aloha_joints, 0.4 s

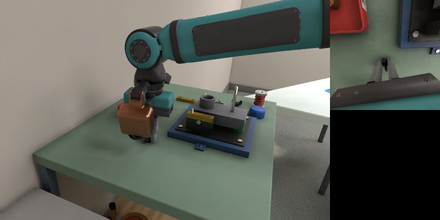R joints -16 20 84 0 76 -100, 824 224 865, 0 0 -100, -90 -44 0, 16. Camera 467 611 1190, 56 -71 -43, -77 -63 4
[-0.286, 0.353, 1.463, -0.001, 1.320, -1.743, 0.14]

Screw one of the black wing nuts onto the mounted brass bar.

[-0.270, 0.320, 1.438, -0.002, 1.380, -1.936, 0.06]
